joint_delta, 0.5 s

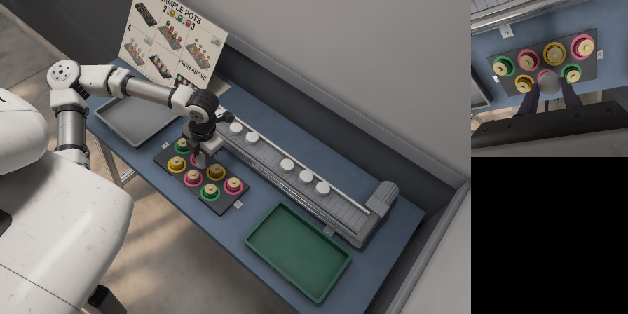R joints -43 100 76 128 74 95 110, 578 -140 114, 1 0 -100, -29 -96 -1, 40. Torso joints 625. Base. Camera 39 -418 1004, 54 18 -82, 42 -91 8

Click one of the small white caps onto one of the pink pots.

R459475530559530482490490 B500500500
